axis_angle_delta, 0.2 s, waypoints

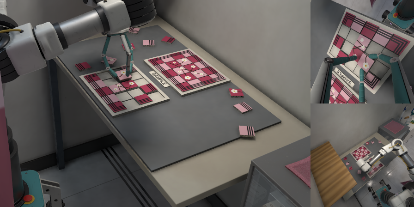R 495 66 50, 7 -37 -93, -18 91 -38, 47, tips 0 -26 199, 28 14 200, -29 15 200. Base. Camera 87 -1282 922, 30 76 -58, 94 -33 6

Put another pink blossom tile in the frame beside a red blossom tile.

position: 0.0 0.0 -0.2; rotation: 0.10 0.13 -0.99 0.2; gripper: 3.3; thumb: 0.0 0.0 0.0; index: -0.6 -0.1 -0.1; middle: 0.6 -0.1 -0.1
base: 0.0 0.0 0.0
